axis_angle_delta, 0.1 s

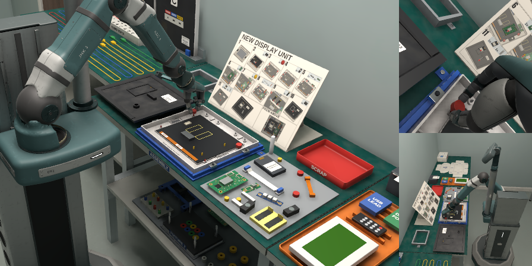R -28 583 46, 1 1 -100, -14 99 0, 7, tips 15 31 124, 15 62 126, 7 44 69. Base. Camera 1170 -359 900, -66 53 -53, 61 79 4

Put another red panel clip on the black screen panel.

position: 0.0 0.0 -1.3; rotation: 0.21 0.84 0.51 0.2; gripper: 0.0; thumb: 0.0 0.5 -0.1; index: 0.1 -0.5 -0.1; middle: 0.0 0.0 0.0
base: 0.0 0.0 0.0
